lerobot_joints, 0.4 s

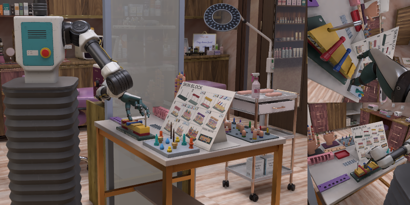R joints -47 34 128 -20 -103 69, 87 -459 98, -52 -28 -80, 48 -88 -1, 81, tips 14 1 125, 24 92 128, 6 101 125, -10 43 56, -22 42 51. Torso joints 438. Base. Camera -2044 -404 588, 98 -6 -19, -6 -100 0
{"j1.pos": -46.8, "j2.pos": 34.1, "j3.pos": 127.7, "j4.pos": -19.5, "j5.pos": -103.2, "j6.pos": 69.4, "grip.pos": 84, "thumb_x.pos": 13.9, "thumb_y.pos": 1.0, "thumb_z.pos": 125.1, "index_x.pos": 23.7, "index_y.pos": 92.5, "index_z.pos": 127.9, "middle_x.pos": 6.0, "middle_y.pos": 100.8, "middle_z.pos": 125.2, "ring_x.pos": -10.0, "ring_y.pos": 43.1, "ring_z.pos": 55.8, "little_x.pos": -21.9, "little_y.pos": 42.0, "little_z.pos": 51.1, "t1.pos": 438.0, "forward.pos": 0.0, "left.pos": 0.0, "turn_left.pos": 0.0}

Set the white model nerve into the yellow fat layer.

{"j1.pos": -44.8, "j2.pos": 31.7, "j3.pos": 123.4, "j4.pos": -20.8, "j5.pos": -102.2, "j6.pos": 69.4, "grip.pos": 69, "thumb_x.pos": 14.9, "thumb_y.pos": 14.0, "thumb_z.pos": 126.1, "index_x.pos": 22.0, "index_y.pos": 95.7, "index_z.pos": 126.8, "middle_x.pos": 7.7, "middle_y.pos": 88.7, "middle_z.pos": 125.2, "ring_x.pos": -10.3, "ring_y.pos": 42.5, "ring_z.pos": 56.0, "little_x.pos": -21.1, "little_y.pos": 41.2, "little_z.pos": 51.0, "t1.pos": 438.0, "forward.pos": 0.0, "left.pos": 0.0, "turn_left.pos": 0.0}
